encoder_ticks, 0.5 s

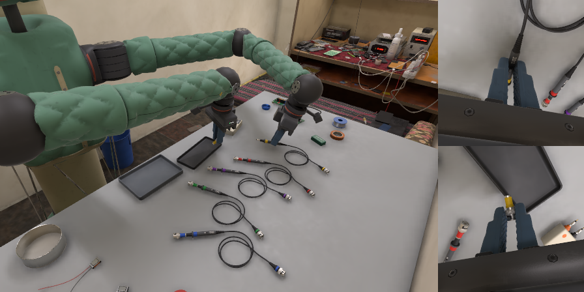R joints 103 -9 -97 91 110 -78 15, 531 384 55, -15 3 -99, -98 14 15, 13. L joints 98 76 -98 103 108 -99 -119, 650 541 38, -26 -18 -95, 55 -84 0, 8. Torso joints 456. Camera 1078 -99 563, -60 54 -60, 66 75 2
3215,1947,948,3083,3302,1156,2217,13,3168,2917,936,3219,3271,926,693,8,456

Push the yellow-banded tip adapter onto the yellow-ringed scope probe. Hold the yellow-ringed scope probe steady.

3211,1914,960,3085,3135,1185,1615,0,3168,2917,936,3219,3271,925,693,0,455
